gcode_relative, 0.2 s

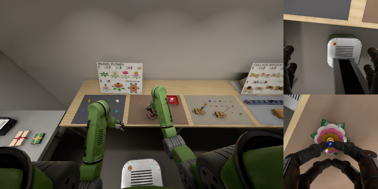R 482 -134 42, 0 1 -100, 86 51 0, 8, tips 18 -12 146, 18 12 145, -18 8 144, -18 -5 144. L 343 182 104, 0 0 -100, 0 -100 0, 126, tips 18 74 147, 18 -74 147, -18 -74 147, -18 74 147. Base. Camera 106 -5 746, 63 -4 -78, -6 -100 0

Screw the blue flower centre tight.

T1 G91 G1 X-7.6 Y-1.8 Z0.0 A-0.4 B-0.1 C-24.7 S0.0
